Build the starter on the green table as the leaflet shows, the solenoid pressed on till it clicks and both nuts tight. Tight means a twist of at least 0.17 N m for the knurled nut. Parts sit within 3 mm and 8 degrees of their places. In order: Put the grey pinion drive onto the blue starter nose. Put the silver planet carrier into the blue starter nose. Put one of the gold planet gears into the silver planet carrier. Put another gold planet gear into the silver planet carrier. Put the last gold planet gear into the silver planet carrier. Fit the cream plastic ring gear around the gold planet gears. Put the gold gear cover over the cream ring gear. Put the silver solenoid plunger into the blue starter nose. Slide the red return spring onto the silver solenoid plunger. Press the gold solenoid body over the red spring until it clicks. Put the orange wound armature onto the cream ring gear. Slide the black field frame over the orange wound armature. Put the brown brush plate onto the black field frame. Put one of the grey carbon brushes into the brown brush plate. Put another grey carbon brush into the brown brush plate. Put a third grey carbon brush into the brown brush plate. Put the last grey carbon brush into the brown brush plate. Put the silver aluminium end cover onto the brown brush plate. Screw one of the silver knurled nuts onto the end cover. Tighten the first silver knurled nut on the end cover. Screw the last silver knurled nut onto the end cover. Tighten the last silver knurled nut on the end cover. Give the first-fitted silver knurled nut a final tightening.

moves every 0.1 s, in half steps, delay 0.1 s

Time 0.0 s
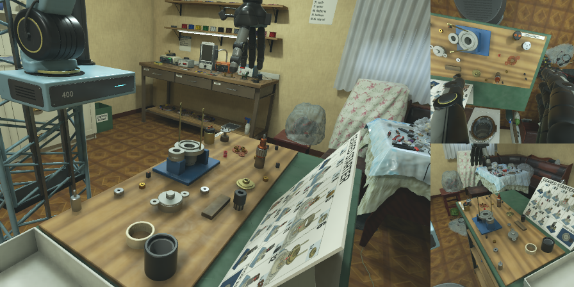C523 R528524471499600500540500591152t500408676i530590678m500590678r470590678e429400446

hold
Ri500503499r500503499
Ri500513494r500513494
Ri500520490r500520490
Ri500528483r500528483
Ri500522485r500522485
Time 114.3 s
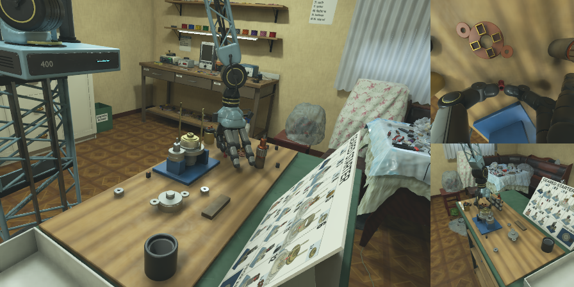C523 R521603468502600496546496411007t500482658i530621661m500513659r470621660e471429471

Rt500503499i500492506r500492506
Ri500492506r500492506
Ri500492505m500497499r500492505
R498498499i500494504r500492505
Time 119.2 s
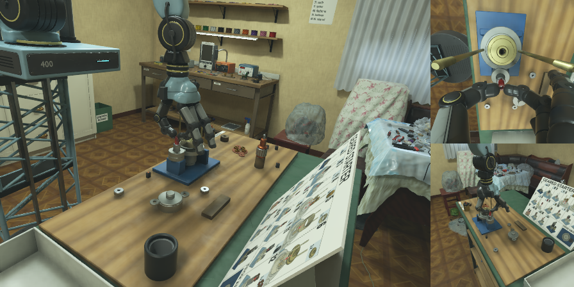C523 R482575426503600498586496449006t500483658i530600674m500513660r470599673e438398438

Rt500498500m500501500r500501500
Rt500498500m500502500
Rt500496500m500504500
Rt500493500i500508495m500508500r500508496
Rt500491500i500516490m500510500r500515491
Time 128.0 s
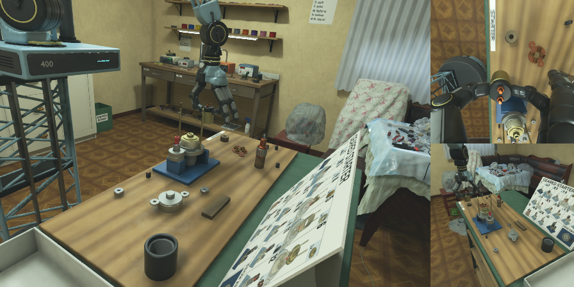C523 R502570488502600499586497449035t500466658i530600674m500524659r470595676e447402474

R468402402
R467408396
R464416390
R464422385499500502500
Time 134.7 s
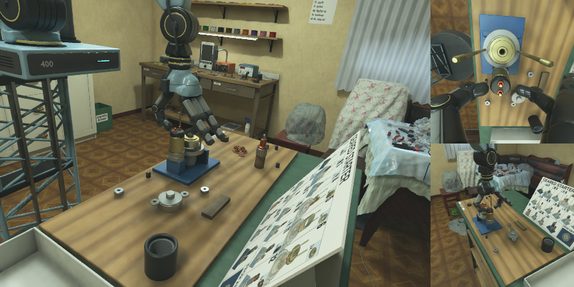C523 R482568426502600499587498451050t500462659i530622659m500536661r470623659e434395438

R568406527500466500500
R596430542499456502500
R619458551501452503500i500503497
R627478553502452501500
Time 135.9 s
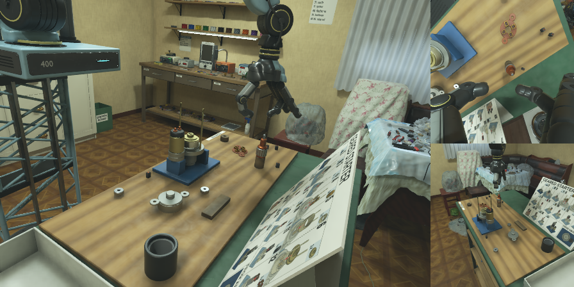C523 R546563453501600501592499538050t500462659i530622659m500536661r470623659e457415439

R524556510501482498500
R510538503499490497500
R502522501
R498512499
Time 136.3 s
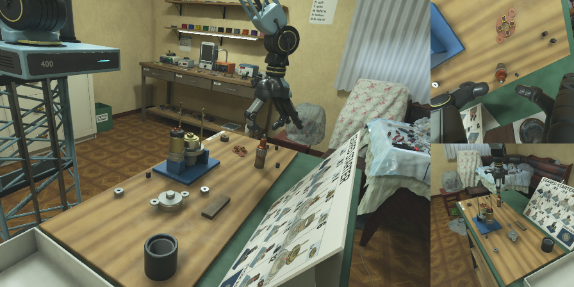C523 R551573455501600501587498549050t500462659i530622659m500536661r470623659e466426438

hold
hold
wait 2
R500500500
R500500500500498500500
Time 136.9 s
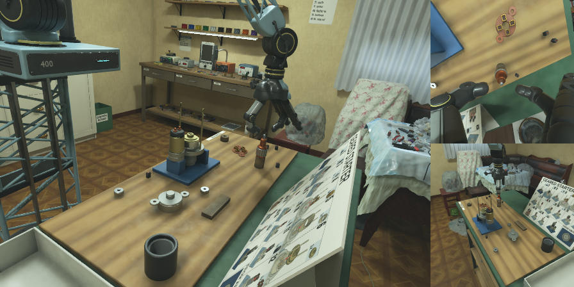C523 R551574455502600501587497549050t500462659i530622659m500536661r470623659e466426438

hold
hold
R500516500t500502499i500503497m500498499r500502498
R502534501t500505499m500494499
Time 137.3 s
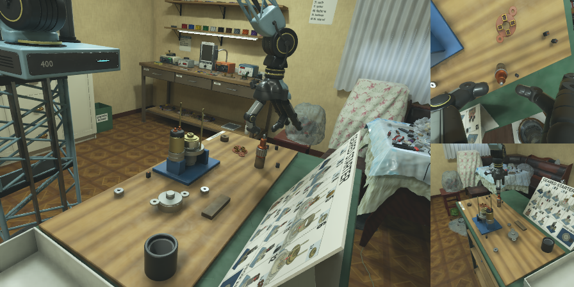C523 R551574455502600501587497550050t500462659i530622659m500536661r470623659e466426438

R502544501t500509499m500491499
R500542500t500499500i500503497m500501500
R498532499t500503498i500502499m500495498r500501499
R499522502t500503499i500503497m500498500r500503498
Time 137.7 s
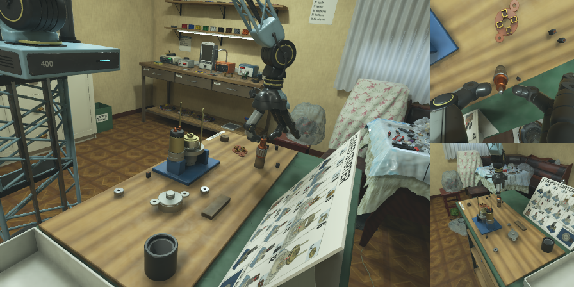C523 R551583455502600501587498550041t500467659i530621660m500531660r470622659e469431438

R502514501t500507500m500495500
R500508500t500505500m500496500
Rt500501499m500498499
Rt500505498i500496504m500490496r500496503
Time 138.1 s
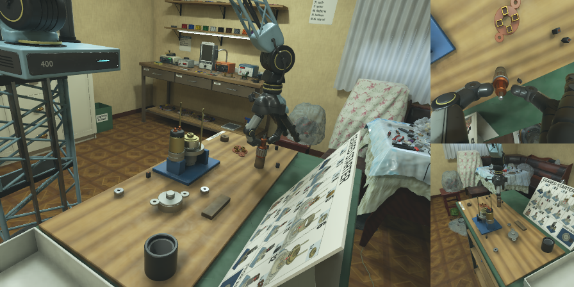C523 R552585455502600501587498550031t500472658i530624657m500526660r470624657e471433438

Rt500499500i500501500m500499500r500501500
Rm500500501
Rt500499501m500501502
Rt500504500m500496501
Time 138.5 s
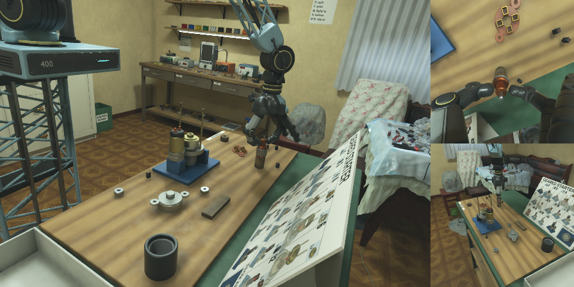C523 R551585455502600501587497550028t500472658i530624658m500523659r470625657e471433438

Rt500506500
Rt500506500m500495500
Rt500505500m500495500
Rt500499500m500495500
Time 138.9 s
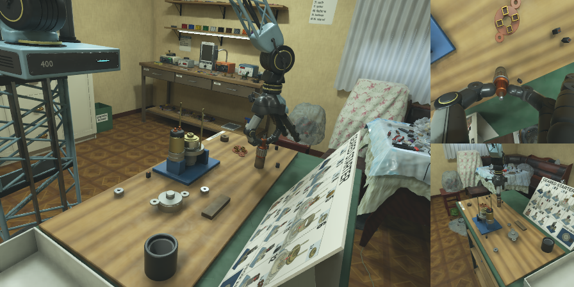C523 R551585455502600501587498550018t500477658i530624658m500518660r470625657e471433438

Rt500499500m500499500
Rt500503497i500499501m500493496r500496503
Rt500509495i500495504m500487492r500493506
Rt500512494i500492507m500483490r500493506
Ri500492507r500492506
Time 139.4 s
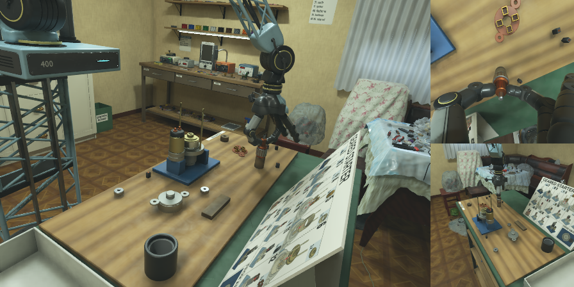C523 R552586455502600501587498550015t500477657i530622659m500516659r470622659e471433438

Rt500512495i500492506m500483491r500492506
Ri500492506r500492506
Rr500492505
Ri500499501m500482490r500492505
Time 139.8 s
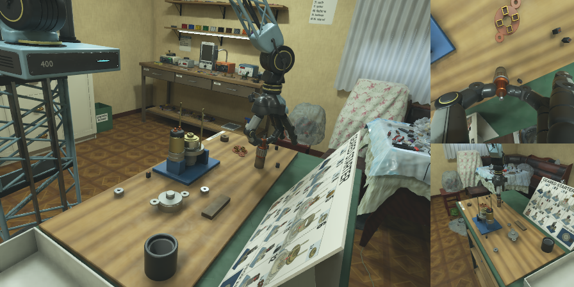C523 R551586455502600501587498550014t500478657i530610669m500516659r470612667e471433438

R500496500r500492505
R500482500i500499500r500492505
R499460502r500492504
R497430501500498500500i500498501
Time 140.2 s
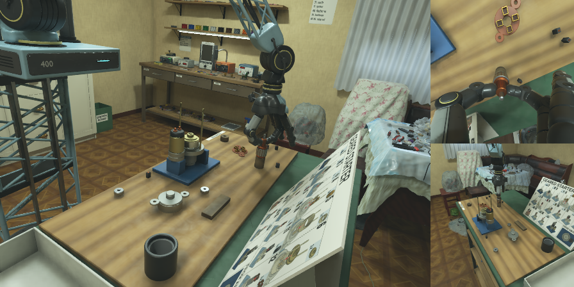C523 R551585455502600501587498550014t500479657i530608670m500516660r470603673e470432438

R489408498500492500500i500495503r500496502
R464396490500478500500i500494504r500497501
R434396481500466500500
R408404478501462503500
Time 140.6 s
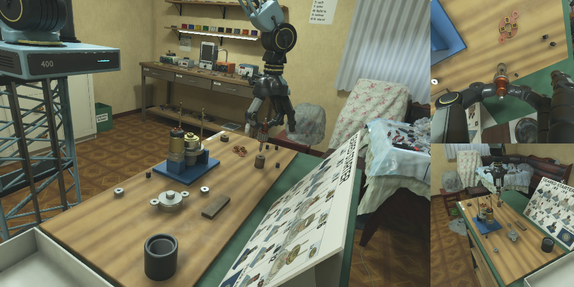C523 R549569455503600501583497556014t500479657i530604673m500516660r470597676e462421437

R400414477501462503500i500501499
R393424475501460503500
R388430472499460502500e397430469
R380440470501458503500i500498501e397436473
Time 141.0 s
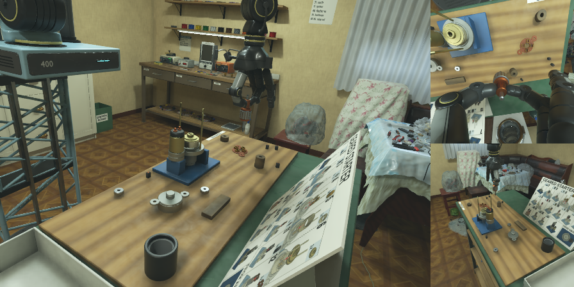C523 R529551450503600502564497576014t500479657i530602673m500516660r470595676e443404431

R378452471501456503500e396442479
R378472471501454503500
R381494473501454503500
R407520477500460504500
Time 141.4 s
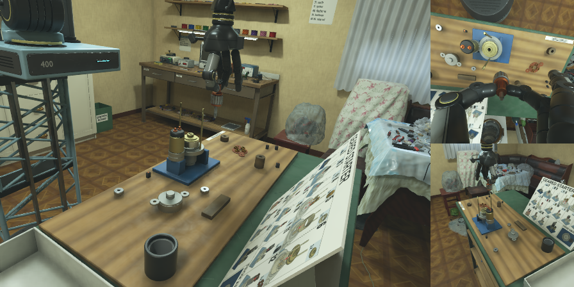C523 R505541444502600502538497592014t500479657i530601674m500516660r470595676e421391427

R441540486501470503500
R474542493501482503500
R488530497499492502500
R494516499
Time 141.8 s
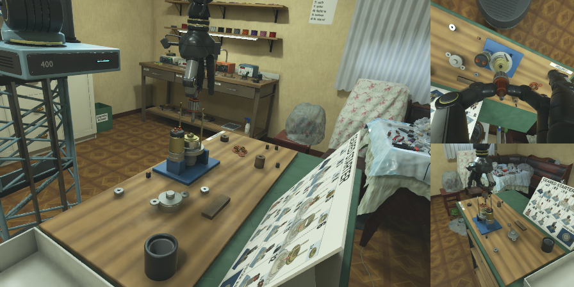C523 R491548441501600503516497599014t500479657i530600674m500516660r470595676e417390424

R497508501500498500500
hold
hold
hold
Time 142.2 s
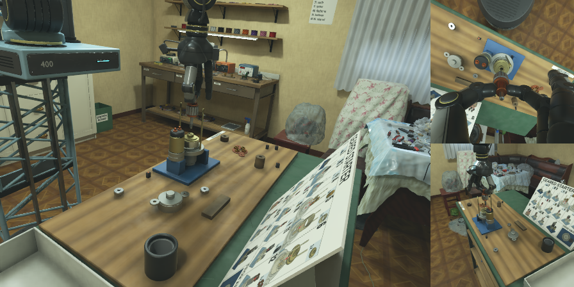C523 R490550441501600503515497599014t500479657i530600674m500516660r470595676e418391423

hold
hold
R498516503
R497534505
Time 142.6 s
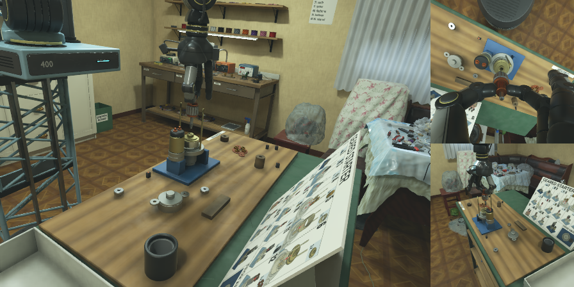C523 R490551441501600503515497599014t500479657i530600674m500516660r470595676e419392423

R498540503501500498500
R500532500
R497530501
R498530499
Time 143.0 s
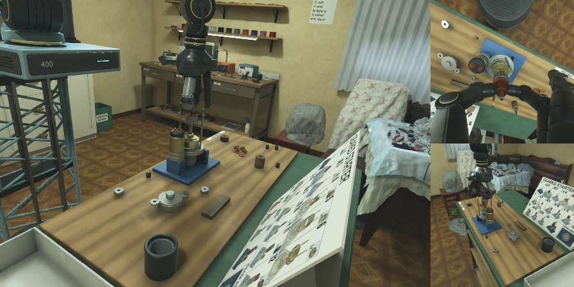C523 R490559442501600503515497599014t500479657i530600674m500516660r470595676e425395421

R500528500
R498524499
R500516500
R500508500
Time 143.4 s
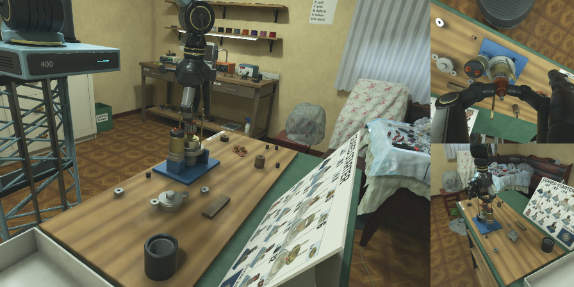C523 R490565442501600503515497599014t500479657i530600674m500516660r470595676e429398421

hold
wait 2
R500504500t500505498m500490495
Rt500500501m500499500
Rt500499500m500500501
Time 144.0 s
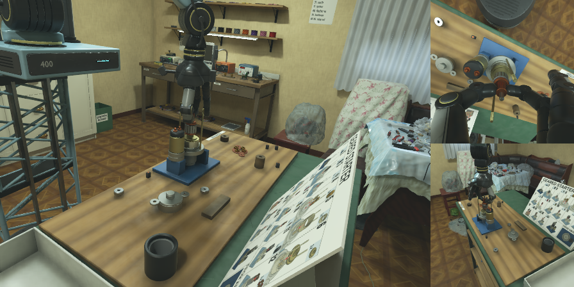C523 R490565442501600503515497599016t500478657i530600674m500517660r470595676e430398421

Rm500501500
Rt500499500
Rt500499500m500501500
Rt500495500i500502499m500505500r500502499
Rt500490502i500512492m500511500r500515492
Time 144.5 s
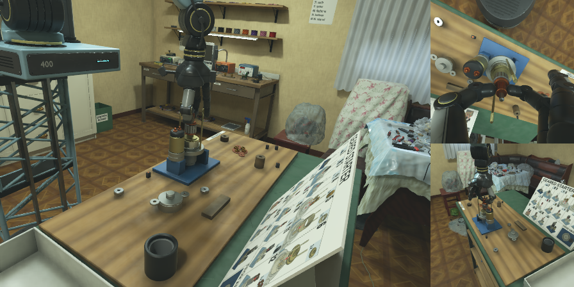C523 R490566442501600503515497599018t500477657i530600674m500518660r470595676e430398421

Rt500487502i500515491m500513500r500517491
Rt500488502i500515490m500512500r500516490
Rt500489506i500513490m500511504r500515490
Rt500490511i500509492m500511510r500513490
